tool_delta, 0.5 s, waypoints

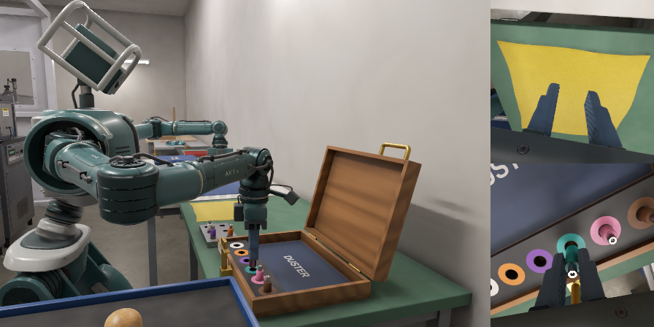R 21 314 710, 0 100 0, 5 0 -100, 15. L -106 273 1391, 2 97 -25, 99 1 11, 30. Base. Camera 387, 0 15 99, 100 -1 0

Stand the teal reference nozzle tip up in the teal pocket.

R502499518500500500490 L500500500500500500500
